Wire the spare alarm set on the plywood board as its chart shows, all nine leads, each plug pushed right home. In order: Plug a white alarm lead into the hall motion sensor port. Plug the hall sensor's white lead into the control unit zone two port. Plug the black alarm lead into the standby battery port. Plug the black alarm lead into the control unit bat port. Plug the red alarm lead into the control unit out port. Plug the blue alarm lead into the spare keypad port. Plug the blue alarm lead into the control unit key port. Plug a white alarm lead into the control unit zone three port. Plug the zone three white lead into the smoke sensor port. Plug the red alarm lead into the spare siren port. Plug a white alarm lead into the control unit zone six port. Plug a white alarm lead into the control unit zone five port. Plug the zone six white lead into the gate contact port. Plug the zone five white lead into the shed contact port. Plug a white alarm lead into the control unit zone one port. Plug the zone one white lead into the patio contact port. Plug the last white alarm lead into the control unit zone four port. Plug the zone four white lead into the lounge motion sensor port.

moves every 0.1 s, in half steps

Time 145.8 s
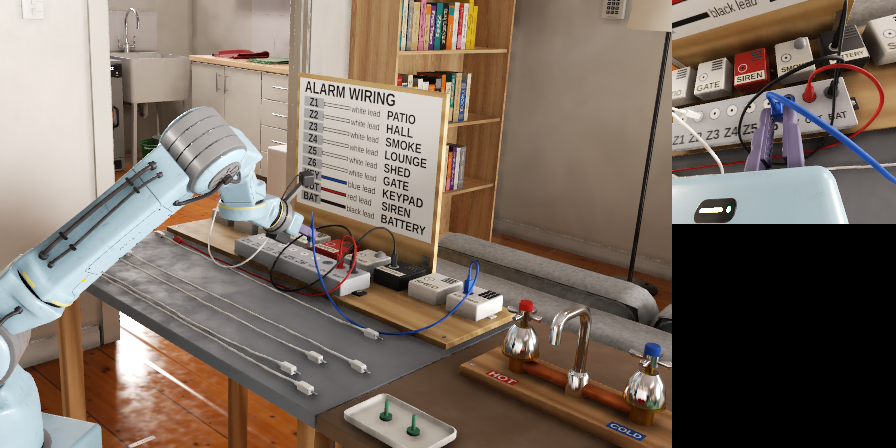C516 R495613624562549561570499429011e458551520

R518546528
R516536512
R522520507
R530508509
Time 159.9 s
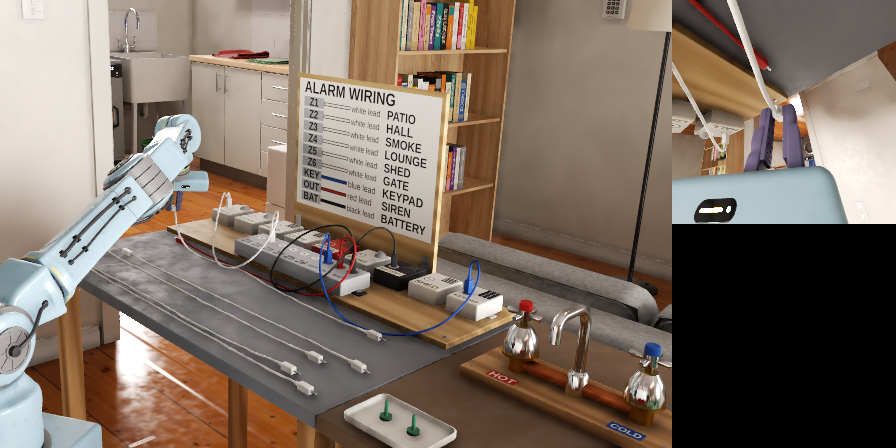C516 R410618686485593534404494474011e417579588

R560442450482566498500
R563446450484568499500
R563454450486568500500
R564458448487568501500e513468475
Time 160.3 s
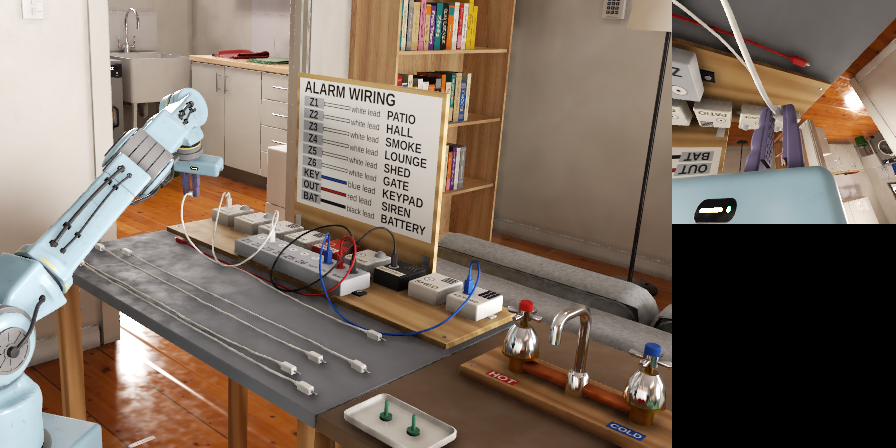C516 R424606675501597526403494525011e419568581

R564466448488566504500
R564474448490568508500
R567480448489568510500
R567486448490568512500
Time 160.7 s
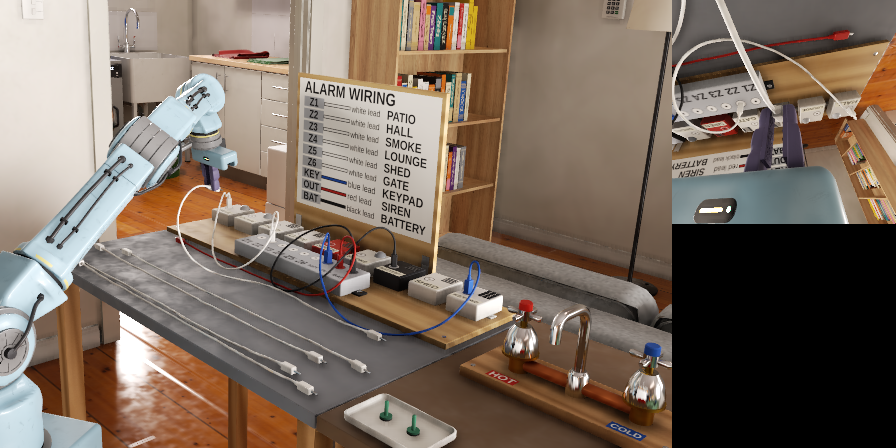C516 R438600664507598516429494570011e423563576

R566492449491568513500
R565494446491568513500
R561498449495566516500
R560498450498568518500e546492461
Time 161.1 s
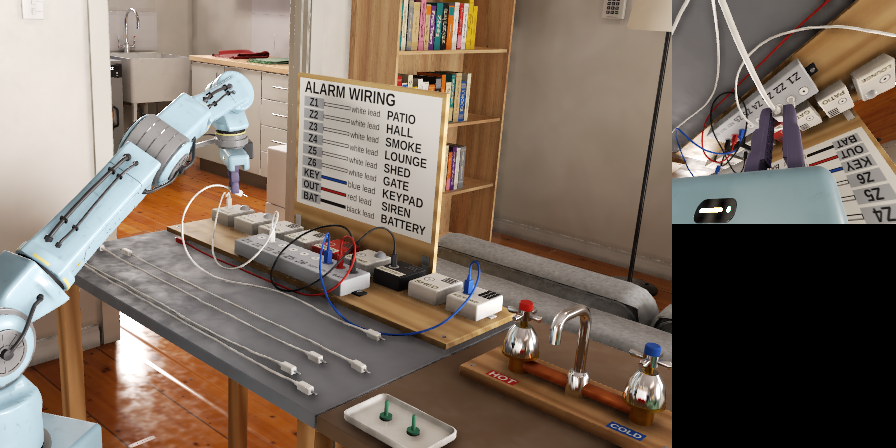C516 R452598653503600508474493596011e429561571

R557498451502566520500e552490455
R553500453505564522500e550486447
R551500454510562525500
R548502457512562529500
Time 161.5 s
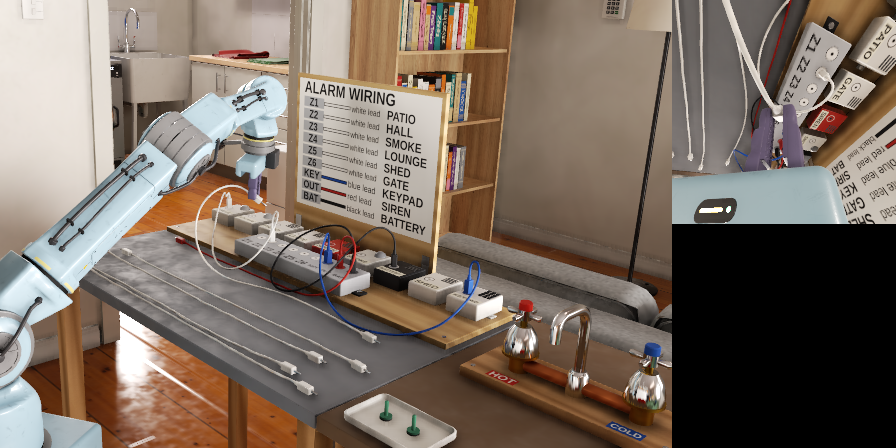C516 R464598642491599513524490596011e441558559

R544502461513560535500
R539502468515558536500
R538502474520556536500
R536504485524554537500e549502427
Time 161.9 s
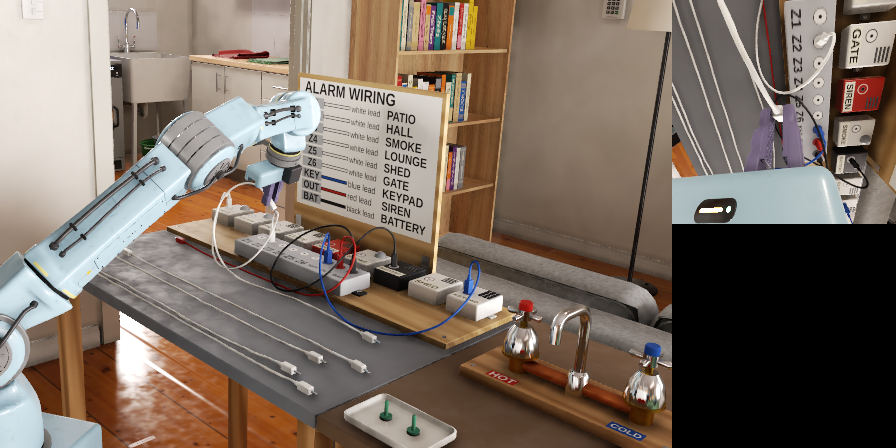C516 R473599635476592532566492574011e451555544

R531504500531550537500e549508427
R524504515538546534500e547512430
R518504528544542531500
R516504534547538530500
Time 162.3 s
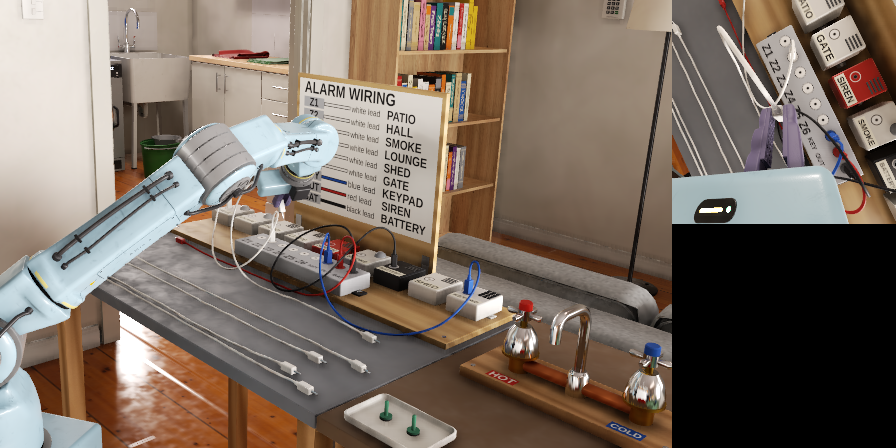C516 R478600637471572563590496544011e461558530

R514502530543532525500
R510500521535524515500
R505500510520512506500
R501500506
